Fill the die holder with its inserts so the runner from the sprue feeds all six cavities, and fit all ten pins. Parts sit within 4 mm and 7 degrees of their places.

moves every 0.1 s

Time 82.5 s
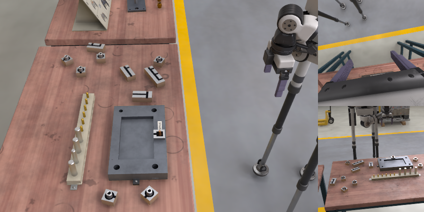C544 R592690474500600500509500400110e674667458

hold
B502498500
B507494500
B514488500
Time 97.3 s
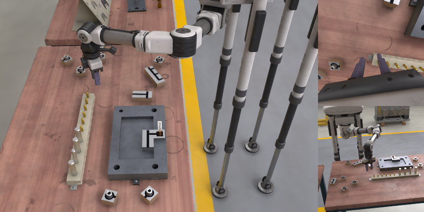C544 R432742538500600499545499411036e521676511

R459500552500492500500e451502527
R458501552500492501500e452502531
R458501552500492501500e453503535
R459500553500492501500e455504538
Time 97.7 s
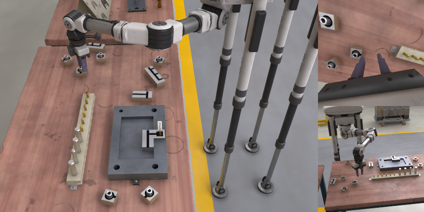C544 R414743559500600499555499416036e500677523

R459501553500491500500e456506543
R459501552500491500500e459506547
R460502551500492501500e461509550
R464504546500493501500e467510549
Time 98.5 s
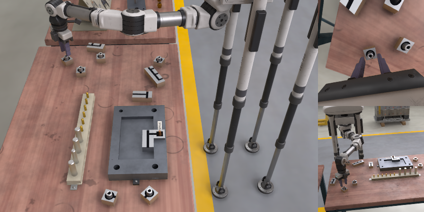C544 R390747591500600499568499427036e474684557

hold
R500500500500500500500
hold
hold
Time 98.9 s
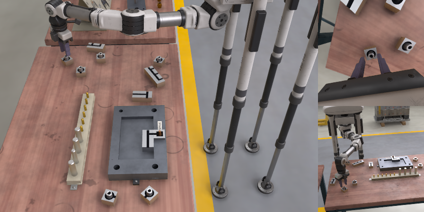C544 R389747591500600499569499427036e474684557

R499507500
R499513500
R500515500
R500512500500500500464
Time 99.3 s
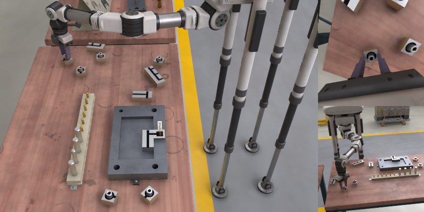C544 R389752591500600499568499427036e473687557

R500507499
hold
R500501500
hold
hold
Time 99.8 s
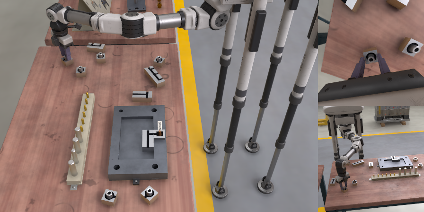C544 R389753591500600499568499427036e473688557

hold
hold
hold
R500488500
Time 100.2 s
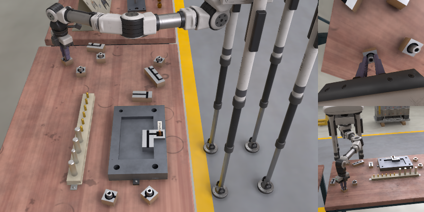C544 R389753591500600499568499427019e473688557

R502476497500501500500
R511466485500507500500e511478482
R522464469500514500500e520476465
R532474453500520500500e530481450
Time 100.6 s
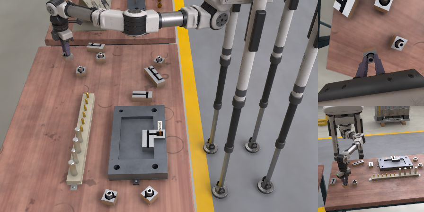C544 R393743585500600499561499421019e477681550

R537485446500524500500e536487446
R539493443500525500500e540492447
R540493443500526500500e543495451
R540494443500526500500e544496456
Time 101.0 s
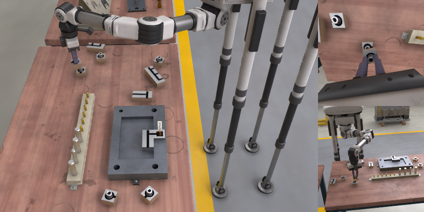C544 R407739566499600499535499406019e494677529

R540494443500526500500e545497461
R540494443500526499500e545498466
R540494443500526499500e548499469
R540494443500525500500e548499473
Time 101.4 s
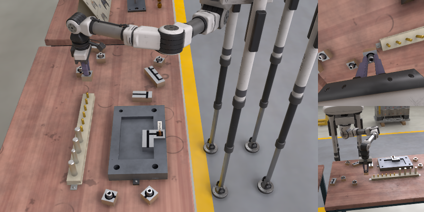C544 R426737540500600499494499400019e513677515

R539494443500525500500e549501476
R539494444499526500500e547502480
R539495444499526500500e545501484
R539495444500526500500e544502487
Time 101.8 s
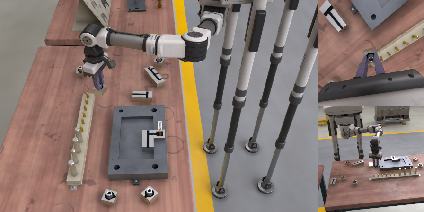C544 R442735517500600499459499409019e532677506

R539494444500526500500e540502490
R539495445500526500500e539503492
R539496445500525500500e535505494
R539496444500525500500e533504496
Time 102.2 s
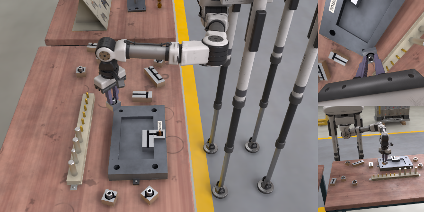C544 R459734494500600500429500430019e549679503

R539496444500526500500e530503498
R539496444500526500500e526503499
R538497445499526500500e521505499
R538497444499526500500e518504500
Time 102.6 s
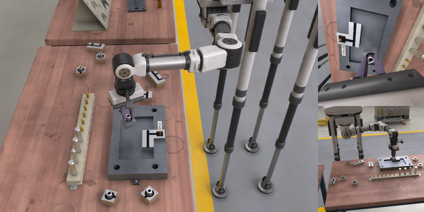C544 R475733471501600500409500460019e560681502

R538499446500525500500e513504500
R534504452500523500500e509505500
R527509461499519500500e505508499
R516514475499512500500e502508499
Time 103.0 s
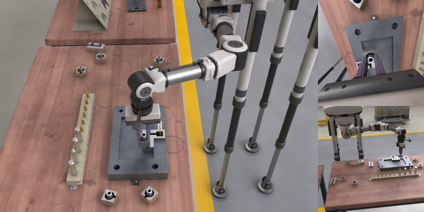C544 R490735451501600500400501491019e564683502

R507515489500505500500e502507500
R502510497500502500500e501504500
hold
hold
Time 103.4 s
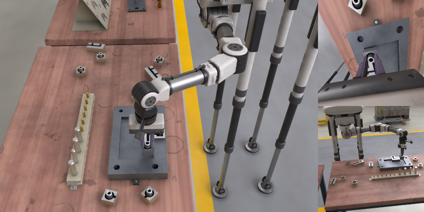C544 R492739448501600500400501496019e564686502

hold
R499500501
R499501501
R500503501
R500504500
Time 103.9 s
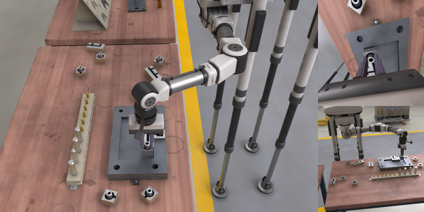C544 R491740448501600500400501496019e564686502

R500505500
R500504501
R500504502
R500504501
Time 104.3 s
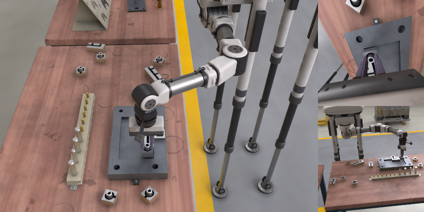C544 R491742448501600500400501496019e565688502

R500504500
R500504500
R501504500
R501505500
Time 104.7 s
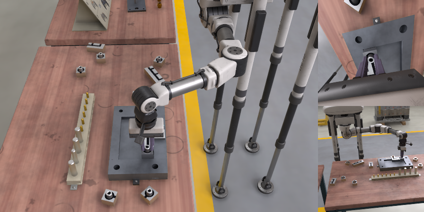C544 R491745448501600500400501496019e565689502

R501505500
R501504500
R501504499
R501503499
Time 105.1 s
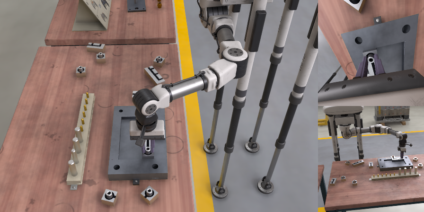C544 R492747448501600500400501496019e565690501

hold
hold
R501501500500500500510
R501500500500500500508
hold
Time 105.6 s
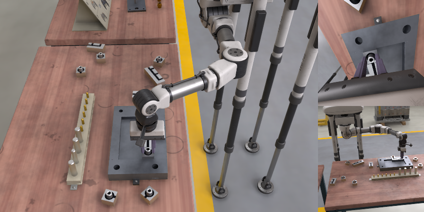C544 R492748448501600499400501496029e565690501

hold
hold
hold
hold
hold
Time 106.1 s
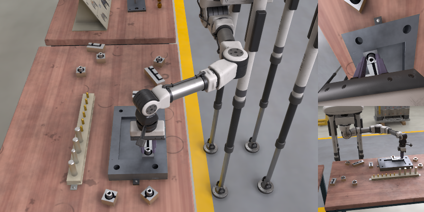C544 R492748448501600499400501496027e565690501

R499488501e500491501
R498477506500501500500e501486501
R490474525500507500500e505485502
R482482545500514500529e508490502
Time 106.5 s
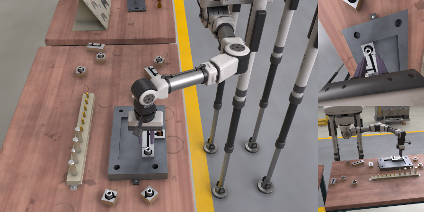C544 R489740455501600499400501502027e566686502

R476492559500518500500e505494501
R474499563500519500500e500498500
R474503565501519500500e494501499
R474504565501519500500e490501499
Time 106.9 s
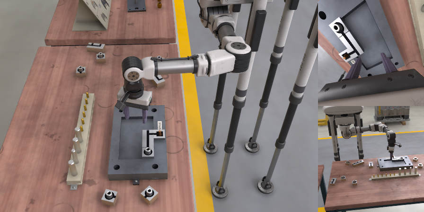C544 R478739480500600499404501528056e567685502

R474504564501519500500e485500499
R473504564500520500500e479500499
R473504564500520500500e474502499
R474504564501519500500e469502500
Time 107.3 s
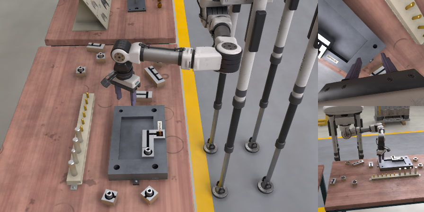C544 R468740503500600499414501551056e559685502

R474504564501519500500e466502501
R474504564500519500500e461501503
R473504564500519500500e457503505
R473505564501519500500e454503508
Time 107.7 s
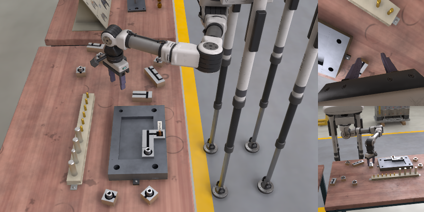C544 R455742533500600499433501575056e543685503

R474505563501519500500e453501511
R474504563500519500500e450500515
R474504564500519500500e449504518
R473504564501519500500e447505523
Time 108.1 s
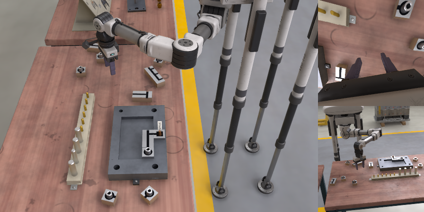C544 R444744559500600499456501590056e522686508

R473504563501519501500e449502527
R473504563500519501500e450500531
R473503564500519501500e451502535
R473503564500519500500e452503540
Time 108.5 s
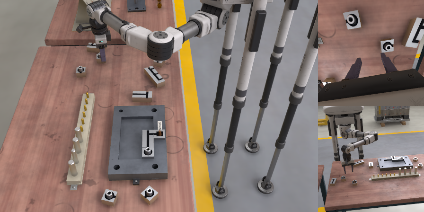C544 R434745582500600499479501598056e501686521

R474503564501519500500e455505543
R474503562501519500500e458504547
R477505556500517501500e466504543
R480509547500514501500e472506540
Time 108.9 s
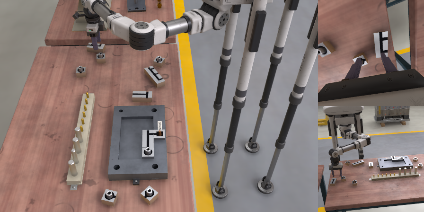C544 R423748610500600499508501600056e483688539

R486510533500510501500e482506528
R491512520501506501500e489507518
R496508509
R499503502500501500500
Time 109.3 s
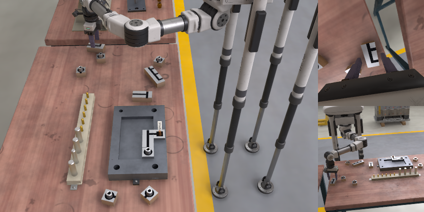C544 R419752617499600499516501599056e478691548

R500500500500500500500
hold
R500501499
R500505499
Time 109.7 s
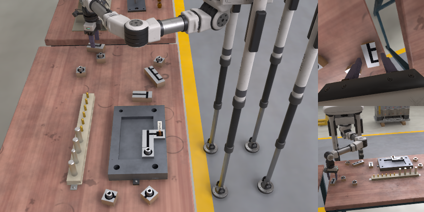C544 R419752617499600499516501599056e478691548

R501510499
R500513500
R500511500500500500460
R500507500500500500460
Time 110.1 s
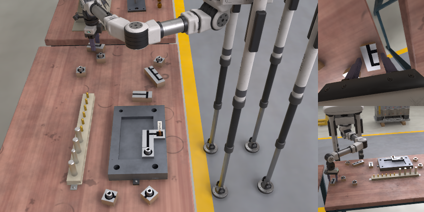C544 R419756617500600499516501599056e478693548

R500503500500500500460
R500501500500500500460
R500501500500500500460
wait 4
R500488500
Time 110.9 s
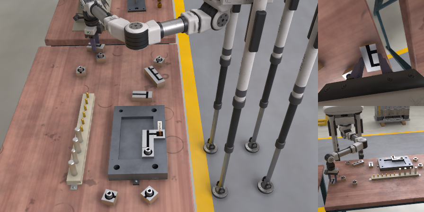C544 R419757617499600499516501599041e478694548

R501476498e501485499
R508463485500495501500
R517460469500488501500
R524470452500482500500e530486457
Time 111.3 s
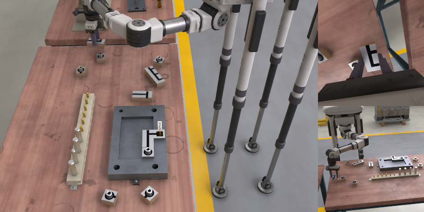C544 R423746611499600499508501600041e481688542

R529482443500478500500e537490453
R532491437500476500500e545493450
R533493437500476500500e548496454
R532493437500476499500e551495458
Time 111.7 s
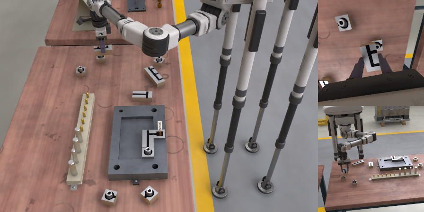C544 R433741591499600500480500598041e499685522

R532494438500476499500e553495463
R532493438500476500500e556495467
R533493438500476500500e558497471
R533493437500476500500e559497476
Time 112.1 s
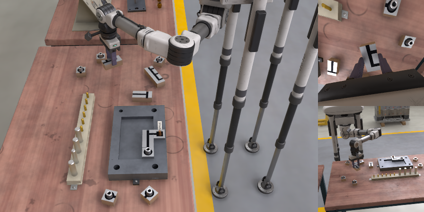C544 R448739562499600500445500584041e522684509

R532494438500476500500e558498481
R532495438500476500500e557498486
R532495438500476500500e556498490
R532494438500476500500e553498494
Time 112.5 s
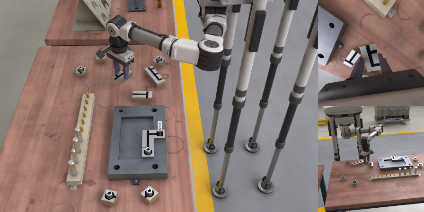C544 R460738540500600500423500564041e546683502

R531494439500476500500e550499497
R531495439500477499500e544498500
R531496439500477499500e541499502
R532497438499477500500e538498504
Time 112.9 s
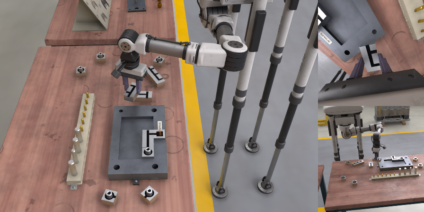C544 R475737511500600500405500531041e565683502

R531498440499477500500e532501504
R528501446500479500500e526502504
R522506456500483500500e518503503
R514511471500489500500e512504502
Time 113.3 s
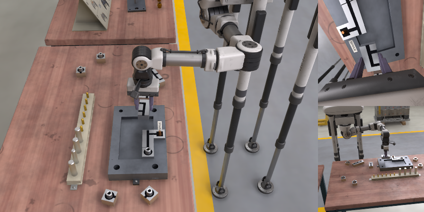C544 R487739489500600500400500501041e577684504

R508512485500494500500
R503507494
hold
hold
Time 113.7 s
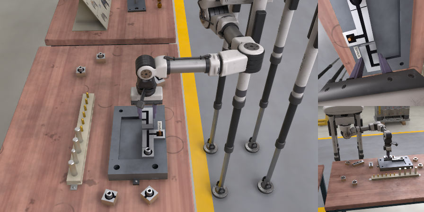C544 R489742485500600500400500496041e578686504

hold
R500499501
R500500501
R500502501500499500500
R500503500
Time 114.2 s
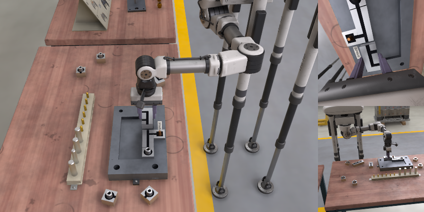C544 R489743485500600500400500495041e578687504

R500503500
R500503499
R500502498
R500503498
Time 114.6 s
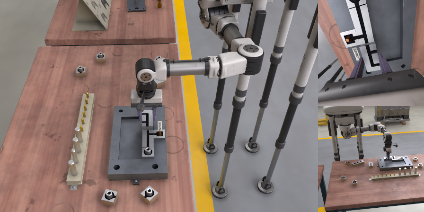C544 R489746485500600500400500495041e578688504

R500503499
R501504500
R501503500
R501503500
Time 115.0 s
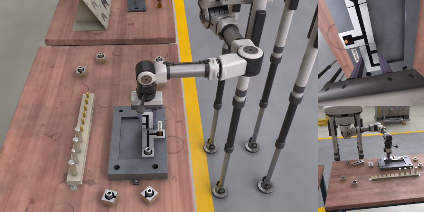C544 R489748484500600500400500495041e578690504

R501503500
R502504501
R502503501
R501502501
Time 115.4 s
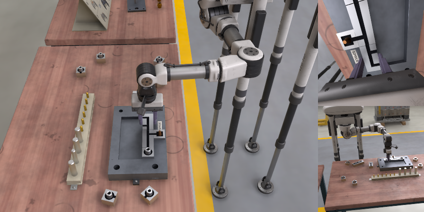C544 R490751485500600500400500495041e579691504

hold
R501500501
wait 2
R501501500500500500510
R501500500500500500508
hold
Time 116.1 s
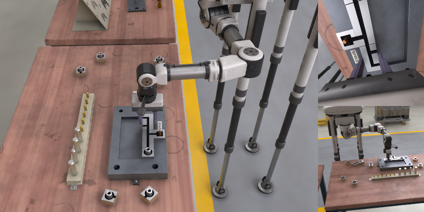C544 R490751485500600499400500496041e579691504

hold
hold
hold
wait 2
R500489501e501491501
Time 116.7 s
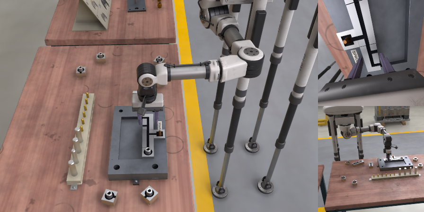C544 R490751485500600499400500496049e579691504

R500477501e500485501
R500464500e498481501
R500459500e497481501
R500466500e499482502
